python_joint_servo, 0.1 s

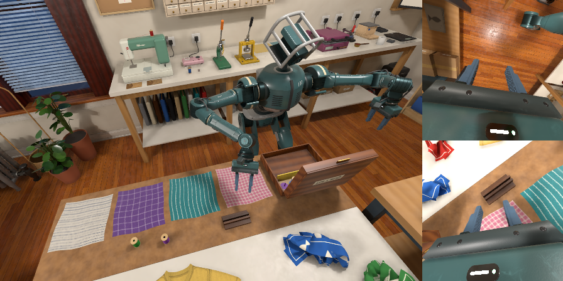R joints 114 70 -118 108 -123 65 72, 542 -412 115, 60 -27 -76, -42 -91 -1, 46. L joints 99 62 -75 105 101 -111 -46, 419 313 201, -1 0 -100, -100 0 1, 59. Torso joints 242. Base. Camera 977 -615 864, -71 13 -69, 24 97 -6
right.servo_j([1.987, 1.225, -2.054, 1.893, -2.143, 1.140, 1.257])
right.gripper.move(0.046)
left.servo_j([1.734, 1.089, -1.316, 1.825, 1.757, -1.943, -0.795])
left.gripper.move(0.059)
torso.move(0.242)
base.move(0.000, 0.000, 0.000)

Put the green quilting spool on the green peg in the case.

right.servo_j([2.024, 1.251, -2.113, 1.787, -2.114, 1.082, 1.188])
left.servo_j([1.737, 1.087, -1.315, 1.822, 1.758, -1.946, -0.796])
torso.move(0.241)
